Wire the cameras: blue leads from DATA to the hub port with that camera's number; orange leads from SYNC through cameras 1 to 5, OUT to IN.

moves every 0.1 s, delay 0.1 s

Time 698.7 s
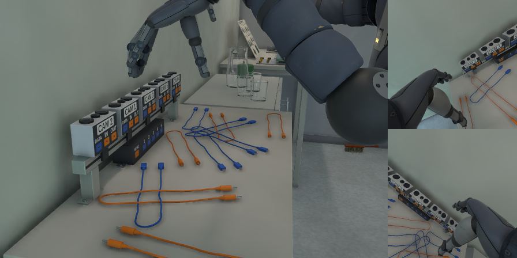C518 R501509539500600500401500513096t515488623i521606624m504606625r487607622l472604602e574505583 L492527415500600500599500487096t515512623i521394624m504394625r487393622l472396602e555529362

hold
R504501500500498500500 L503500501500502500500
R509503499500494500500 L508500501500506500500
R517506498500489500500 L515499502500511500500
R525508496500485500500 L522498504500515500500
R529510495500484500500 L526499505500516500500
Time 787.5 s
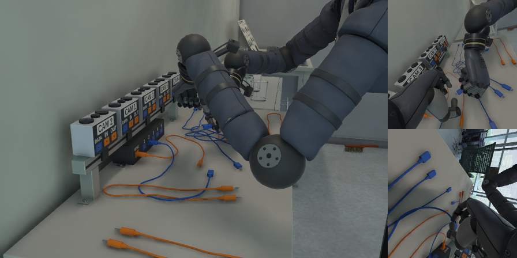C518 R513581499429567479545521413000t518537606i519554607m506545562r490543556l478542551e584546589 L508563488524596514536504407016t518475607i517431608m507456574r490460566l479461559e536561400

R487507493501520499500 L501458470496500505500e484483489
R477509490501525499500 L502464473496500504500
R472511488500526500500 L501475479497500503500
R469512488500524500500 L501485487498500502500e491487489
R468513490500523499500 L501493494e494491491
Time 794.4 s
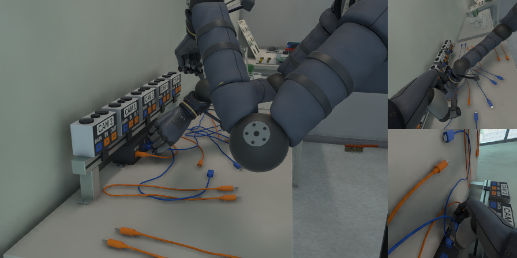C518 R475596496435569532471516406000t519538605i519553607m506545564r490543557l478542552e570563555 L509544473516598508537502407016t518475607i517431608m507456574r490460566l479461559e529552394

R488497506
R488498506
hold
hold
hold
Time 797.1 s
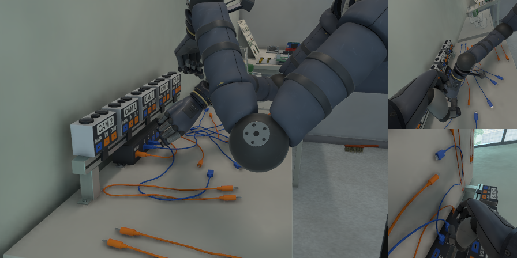C518 R484587494434568532471516406011t517529606i517566607m507543574r490540566l479539560e573564558 L509544473516598508537502407016t518475607i517431608m507456574r490460566l479461559e529552394

hold
R500500500
hold
hold
Re492490510
Re485479518
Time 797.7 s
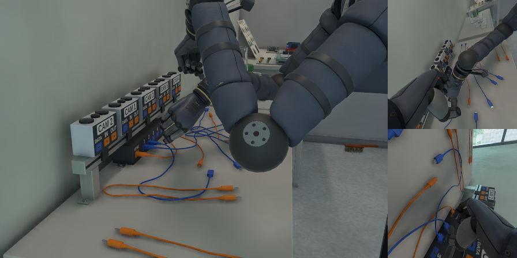C518 R485586493435569532471516406011t517528606i517566608m507543574r490540566l479539560e572563559 L509544473516598508537502407016t518475607i517431608m507456574r490460566l479461559e529552394

Re482474521
R500500500e482474519
Re482474516
Re482473514
Re487480510
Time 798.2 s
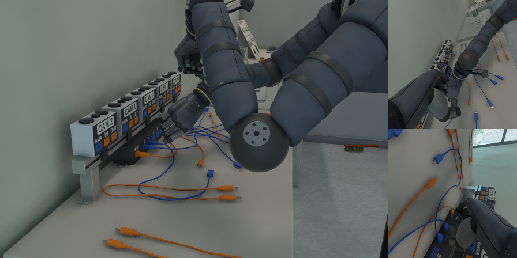C518 R484586493434568532470516406011t517528606i517566608m507543574r490540566l479539560e562549569 L509544473516598508537502407016t518475607i517431608m507456574r490460566l479461559e529552394

hold
R500500500
hold
hold
R508494499499496497500t500499500 L500501497499502502500t500497500i500503500
R517488499497490494500 L499503494498505504500t499498499i500502499
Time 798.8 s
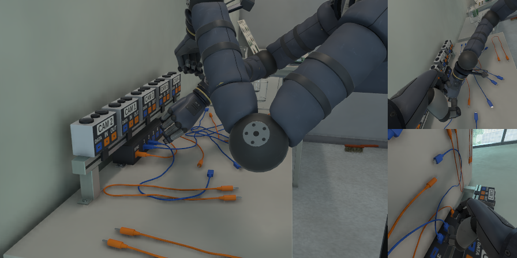C518 R485586493435569531471516406012t517528606i517566608m507543574r490540566l479539560e561546571 L509544473516598508536502407016t518475607i517431608m507456574r490460566l479461559e529552393

R525485500496484491500 L499506489498507506500t500496498i501504498m500500498r500500498l500500498
R531485501496479487500 L499509485498508507500t500500499i500501500m499500500r499500500l501500500
R533487502497476484500 L498510481498508507500t500498500i500503500m500500499r500500499l500500499
R532489502498474483500 L497511480498508506500t500501501i500500501m500500501r500500501l500500501
R531492503499474482500 L497511481498508506500t500499500i500502499
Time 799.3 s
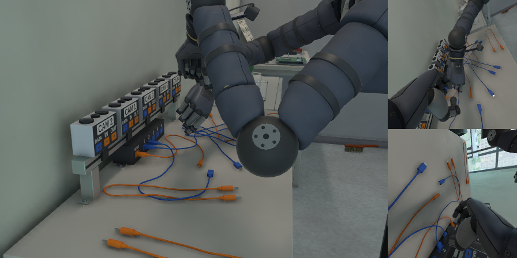C518 R500579493445583506508513401012t517528606i518566608m507543574r490540566l479539560e561531583 L507548465505600503523501403011t517471606i518435607m506456573r490460565l479461558e533552385

R530493504501474482500 L498511481499508507500t500501501i500499501
R530495504502473483500 L498510481499508507500m500500501
R530497504504472483500 L498511480499508506500
R530498504506472483500 L497511480499507506500
R528500504508473484500 L497511480499507507500
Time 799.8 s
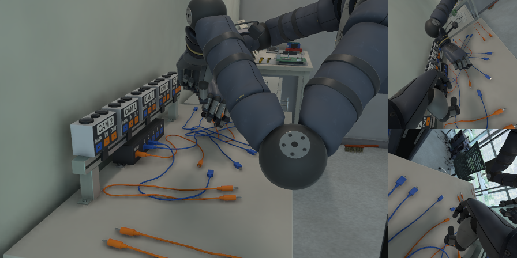C518 R517577494474596490557506418012t517528606i518566608m507543574r490540566l479539560e556524581 L506554455493600501509501400012t517472607i518434608m506456574r490460566l478461559e541551374

R528503504510473485500 L498511481499508507500
R528504505512472486500 L498511481500508507500
R527506505513471488500 L498511480500508507500e521499483
R526509505514472489500 L498511480500508507500
R525512505515472490500 L498511481500508507500
